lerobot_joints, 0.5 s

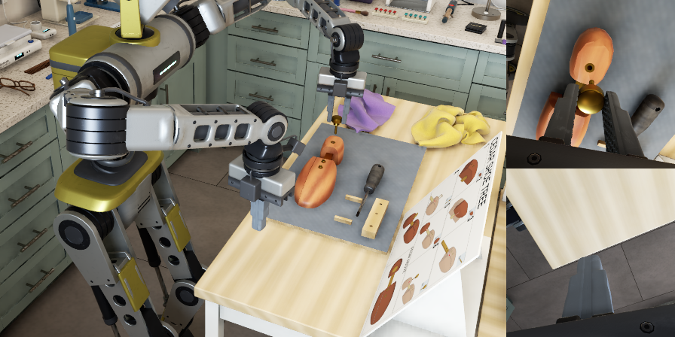R joints 124 48 -124 114 -73 75 -20, 399 -208 160, 0 0 -100, 97 -23 0, 0. L joints 119 60 -124 107 -78 78 139, 423 296 136, 0 0 -100, 99 13 0, 25. Torso joints 435. Base. Camera 684 -1082 876, -27 79 -55, 94 35 4
{"right_j1.pos": 123.7, "right_j2.pos": 48.4, "right_j3.pos": -123.5, "right_j4.pos": 114.2, "right_j5.pos": -72.5, "right_j6.pos": 75.0, "right_j7.pos": -19.7, "right_grip.pos": 0, "left_j1.pos": 119.0, "left_j2.pos": 59.6, "left_j3.pos": -123.7, "left_j4.pos": 107.0, "left_j5.pos": -78.5, "left_j6.pos": 78.2, "left_j7.pos": 139.4, "left_grip.pos": 23, "t1.pos": 435.0, "forward.pos": 0.0, "left.pos": 0.0, "turn_left.pos": 0.0}

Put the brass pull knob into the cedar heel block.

{"right_j1.pos": 123.7, "right_j2.pos": 48.4, "right_j3.pos": -123.5, "right_j4.pos": 114.2, "right_j5.pos": -72.6, "right_j6.pos": 75.0, "right_j7.pos": -19.7, "right_grip.pos": 0, "left_j1.pos": 117.0, "left_j2.pos": 60.9, "left_j3.pos": -125.3, "left_j4.pos": 107.7, "left_j5.pos": -80.9, "left_j6.pos": 75.5, "left_j7.pos": 142.0, "left_grip.pos": 18, "t1.pos": 435.2, "forward.pos": 0.0, "left.pos": -0.1, "turn_left.pos": 0.0}
